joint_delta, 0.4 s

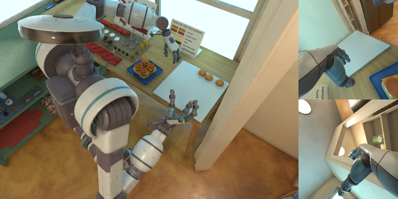R joints -19 18 -1 135 38 63 50, 325 -287 1250, 48 34 81, -7 -91 42, 119, tips 21 -14 152, 30 130 154, 6 130 154. L joints 96 47 -103 92 117 -48 -56, 670 134 967, -2 0 -100, -6 100 0, 67, tips 21 -14 154, 34 -102 155, 9 -102 155. Torso joints 548. Base. Camera -79 -601 1998, 32 45 -83, 77 -64 -5

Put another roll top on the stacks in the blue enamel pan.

R499501500499500500501500t500500500i500500500m500500500 L562409404485349672878500t500500500i500500500m500500500 B500500500
